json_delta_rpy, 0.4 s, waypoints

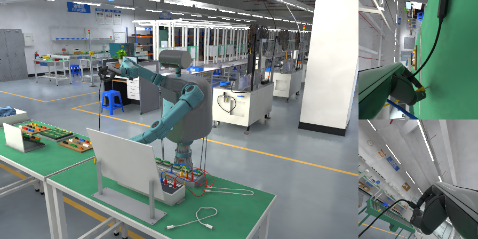R 559 -44 570, 82 0 -58, 58 0 82, 1, tips 18 35 107, 19 56 108, 6 45 63. L 583 -44 24, 69 -16 -71, 1 98 -21, 0, tips 14 -35 124, 16 -55 126, 7 -44 67. Base. Camera 866 1758 832, -41 -87 -28, -90 43 1

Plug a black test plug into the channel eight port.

{"right": {"position": {"x": 1.3, "y": 0.7, "z": 4.0}, "grip": 0.00, "thumb": {"thumb_x": 3.8, "thumb_y": 18.0, "thumb_z": -10.8}, "index": {"index_x": 4.1, "index_y": -17.7, "index_z": -14.0}, "middle": {"middle_x": 0.0, "middle_y": 0.0, "middle_z": -0.1}}, "left": {"position": {"x": -0.1, "y": -0.1, "z": 0.1}, "thumb": {"thumb_x": 3.6, "thumb_y": -24.3, "thumb_z": -10.3}, "index": {"index_x": 5.0, "index_y": 25.4, "index_z": -12.6}, "middle": {"middle_x": 0.0, "middle_y": 0.0, "middle_z": -3.6}}, "base": {"forward": 0.0, "left": -0.1, "turn_left": 0.0}}
